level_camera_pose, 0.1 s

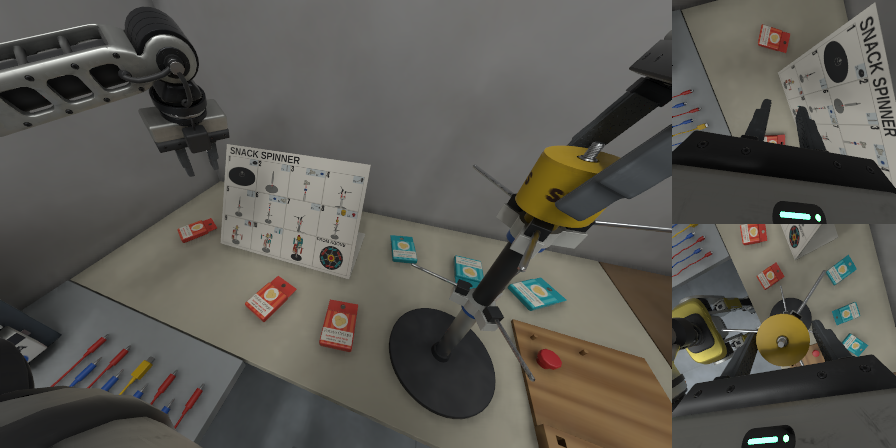R 210 98 178, -29 94 17, 51 0 86, 75. L -271 201 421, -27 91 32, 77 0 64, 36. Base. Head 20 40. Camera 504, 0 64 77, 100 0 0
R553524295471594517551500586075 L432550355473591532577500564036 B500500500 E500500

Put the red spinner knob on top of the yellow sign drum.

R554521294471594517551500586075
